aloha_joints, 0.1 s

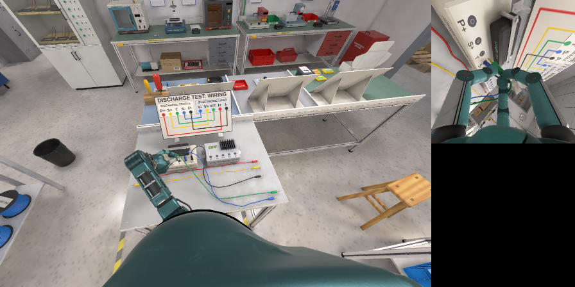R joints -26 22 93 -16 -106 67, 567 82 131, 62 -57 -54, 34 -43 84, 6, tips 0 -20 153, 7 4 150, -5 3 149. Torso joints 704. Base. Camera 102 -19 791, 59 -15 -79, -25 -97 0
[-0.461, 0.384, 1.630, -0.271, -1.844, 1.164, 0.04, 0.000, -0.020, 0.153, 0.007, 0.004, 0.150, -0.005, 0.003, 0.149, 0.704, 0.000, 0.000, 0.000]

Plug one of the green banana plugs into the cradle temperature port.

[-0.434, 0.422, 1.525, -0.273, -1.832, 1.147, 0.00, 0.000, -0.020, 0.153, 0.002, -0.001, 0.146, 0.002, -0.002, 0.144, 0.704, 0.000, 0.000, 0.000]
